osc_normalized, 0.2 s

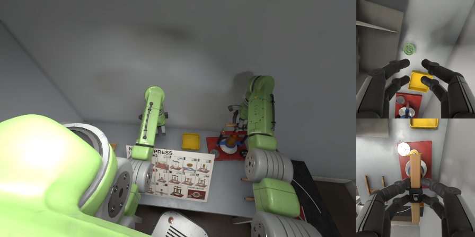R 641 -40 270, 0 0 -100, 90 44 -1, 12, tips 18 -14 146, 18 15 146, -18 17 146, -18 -17 146. L 442 327 229, 0 0 -100, 82 57 0, 21, tips 19 18 147, 18 -19 147, -18 -19 147, -18 18 147. Base. Head 28 50. Camera 102 37 855, 56 30 -77, 47 -88 0

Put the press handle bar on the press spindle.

[0.009, -0.002, -0.001, -0.001, 0.000, -0.180, 1.00, 0.000, 0.000, 0.000, 0.000, 0.000, 0.000, 0.000, 0.000, 0.000, 0.000, 0.000, 0.000, 0.000, 0.000, 0.000, 0.000, 0.000, 0.000, 0.67, 0.000, 0.000, 0.000, 0.000, 0.000, 0.000, 0.000, 0.000, 0.000, 0.000, 0.000, 0.000, 0.000, 0.000, 0.000, 0.000, 0.000]
